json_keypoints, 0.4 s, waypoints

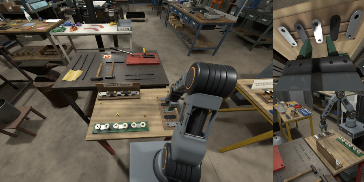R 422 -109 77, 0 0 -100, -100 -1 0, 44. Base. Camera 18 163 724, 66 -3 -75, -5 -100 0
{"arm": {"points": [422.9, -109.5, 196.6, 454.4, -109.0, 76.5, 390.5, -109.7, 76.7]}, "base": [0.0, 0.0, 0.000]}

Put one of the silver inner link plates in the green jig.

{"arm": {"points": [424.2, -111.8, 147.8, 460.7, -111.2, 27.7, 386.8, -112.0, 28.0]}, "base": [0.1, 0.0, 0.000]}
